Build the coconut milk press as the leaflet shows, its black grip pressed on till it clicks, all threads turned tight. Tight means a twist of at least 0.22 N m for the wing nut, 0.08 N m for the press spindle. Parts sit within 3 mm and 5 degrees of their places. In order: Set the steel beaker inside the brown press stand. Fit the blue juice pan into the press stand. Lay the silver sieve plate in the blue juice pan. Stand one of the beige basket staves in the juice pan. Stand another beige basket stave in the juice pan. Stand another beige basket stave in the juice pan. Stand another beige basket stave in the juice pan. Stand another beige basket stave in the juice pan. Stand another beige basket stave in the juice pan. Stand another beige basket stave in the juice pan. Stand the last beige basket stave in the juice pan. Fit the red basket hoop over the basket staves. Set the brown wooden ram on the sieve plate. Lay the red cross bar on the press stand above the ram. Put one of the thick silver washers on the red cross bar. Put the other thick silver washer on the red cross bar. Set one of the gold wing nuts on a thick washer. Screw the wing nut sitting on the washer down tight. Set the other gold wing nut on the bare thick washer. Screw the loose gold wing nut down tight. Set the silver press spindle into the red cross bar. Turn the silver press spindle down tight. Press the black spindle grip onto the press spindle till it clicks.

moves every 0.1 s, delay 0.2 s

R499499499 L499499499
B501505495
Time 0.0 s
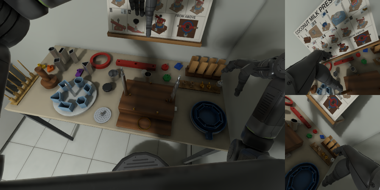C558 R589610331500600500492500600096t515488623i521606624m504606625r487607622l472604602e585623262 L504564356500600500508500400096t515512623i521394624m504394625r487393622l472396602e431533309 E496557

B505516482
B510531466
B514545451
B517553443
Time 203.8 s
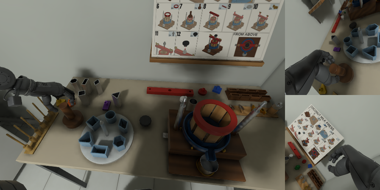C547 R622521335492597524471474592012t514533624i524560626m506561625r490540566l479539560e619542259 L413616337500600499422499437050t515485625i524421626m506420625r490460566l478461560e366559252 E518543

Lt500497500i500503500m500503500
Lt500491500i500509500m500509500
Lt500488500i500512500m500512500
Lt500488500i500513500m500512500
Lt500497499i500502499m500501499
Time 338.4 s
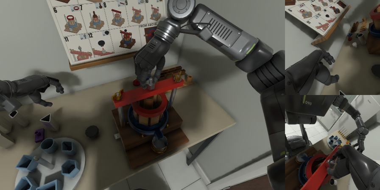C547 R508578330500600500419500441016t515524625i515567626m506543574r490540566l479540559e588556315 L418601334510597524464526410045t515483625i523423626m506424625r490459566l479461560e366554232 E487543

R501499498501556500500t502514497i501489497e533488480
R500499498501555501500t503513497i501488497m500500497r500500497l501500497
R500499498500554501500m500500497r500500497l501501498
R499499498500554501500t504513497m500500497r500500497l501501498
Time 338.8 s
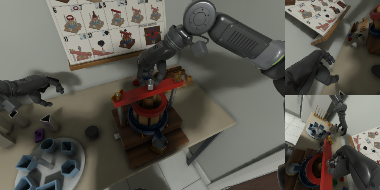C547 R508579330501600500400501508013t513527624i515566625m506544571r490540564l479540557e600554308 L418601334510597524464526410045t515483625i523423626m506424625r490459566l479461560e366554232 E487543

R499499498500556500500m500500497r500500497l500500498
R498499498501556500500t505513497m500500497r500500497l500500498
R498499498501551500500t503507499i501494499m500500499r500500499l500500499e474480515
R498499498501540500500t500501500i500499500m500500501r500500501l500500501
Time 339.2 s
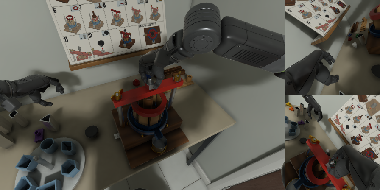C547 R508579331501600499432501573013t513527624i515566625m506544567r490540560l479540554e602549306 L417601334510597524464526410045t515483625i523423626m506424625r490459566l479461560e366554233 E487543

R498499498501526500500t500499500i500501500m500500502
R498499499501510500500t501499500i500502500
R498499499500492500500t502498500i500502500r500500501
R500499499500472500500t502498500i500502500
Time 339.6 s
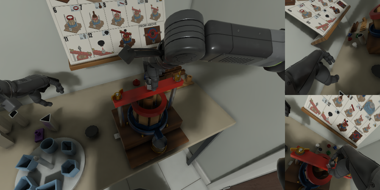C547 R508579330500600500473500596016t510525625i515568625m506544568r490540561l479540554e594543311 L418601334510597524464526410045t515483625i523423626m506424625r490459566l479461560e366554233 E487543

R501499499500457500500t502497500i500502500
R502499499500449500500t502498500
R502499500500447500500i500501500m500500502r500500502l500500502
R501499500500446500500t502500500i500501500m500499503
